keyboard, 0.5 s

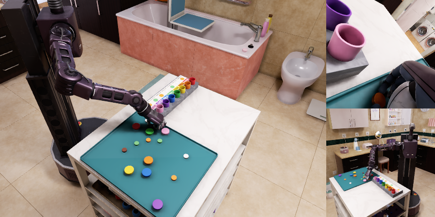R -18 818 771, 0 100 0, 99 0 -13, 11, tips 14 20 90, 15 51 92, 5 37 62, -9 34 56, -18 33 50. Base. Camera 823, 1 67 74, 100 -1 0

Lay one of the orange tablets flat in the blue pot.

> d1 r25 w2 e1 x5 thumb 0 1 0 index 0 -3 0 middle 0 0 -5 ring 0 0 -3 little 0 0 -3
